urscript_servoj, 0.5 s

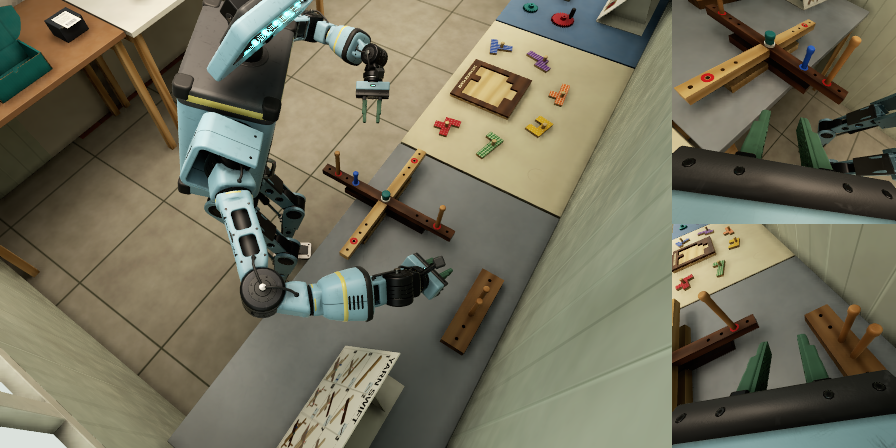R joints 76 70 -69 87 -59 35 -51, 587 -387 173, 60 56 -57, 68 -73 0, 34. L joints 40 57 -34 118 -76 61 -58, 380 162 143, 0 -83 -55, -100 0 0, 34. Torso joints 470. Base. Camera 382 -891 1240, -7 50 -86, 100 8 -4
servoj([1.3283, 1.2294, -1.1965, 1.5225, -1.0363, 0.6196, -0.8936]) # right
rq_move(177) # right
servoj([0.6910, 0.9905, -0.5948, 2.0570, -1.3224, 1.0668, -1.0118]) # left
rq_move(177) # left
set_torso([0.470])
set_base([0.000, 0.000, 0.0000])

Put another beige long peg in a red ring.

servoj([1.4012, 1.2128, -1.2662, 1.3886, -1.2649, 0.4843, -0.5399]) # right
set_base([0.000, 0.000, 0.0002])
